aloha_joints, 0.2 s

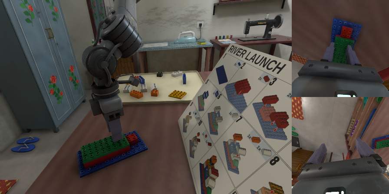R joints -22 4 -15 119 -15 -97 31, 281 -146 212, 0 0 -100, 0 100 0, 94. L joints 19 21 -39 64 -53 -55 -1, 418 194 59, 0 0 -100, 99 11 0, 39. Torso joints 662. Base. Camera 809 172 351, -85 28 -45, 35 93 -9
[0.329, 0.359, -0.680, 1.125, -0.928, -0.958, -0.024, 0.41, -0.387, 0.077, -0.268, 2.080, -0.269, -1.690, 0.545, 1.00, 0.662, 0.000, 0.000, 0.000]

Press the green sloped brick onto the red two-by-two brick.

[0.214, 0.416, -0.644, 1.288, -0.951, -0.997, 0.083, 0.41, -0.387, 0.078, -0.269, 2.077, -0.269, -1.688, 0.546, 1.00, 0.662, 0.000, 0.000, 0.000]
